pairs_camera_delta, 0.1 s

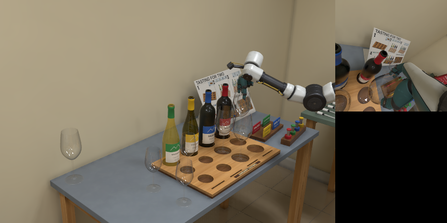R 366 -87 2014, 0 92 39, -3 -39 92, 68, tips 15 5 124, 24 88 125, 6 88 125, -10 42 56, -22 42 51. Base. Camera 989, 0 -92 -39

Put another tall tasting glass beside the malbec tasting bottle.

position x=+0 y=+2 z=+1 rotation rx=+0.1 ry=+0.0 rz=+0.0 grip=-14 thumb thumb_x=+1 thumb_y=+29 thumb_z=-3 index index_x=-1 index_y=-16 index_z=+0 middle middle_x=+0 middle_y=-14 middle_z=-2 ring ring_x=+0 ring_y=+0 ring_z=+0 little little_x=+1 little_y=+0 little_z=+0 | base forward=+0 left=+0 turn_left=+0.0
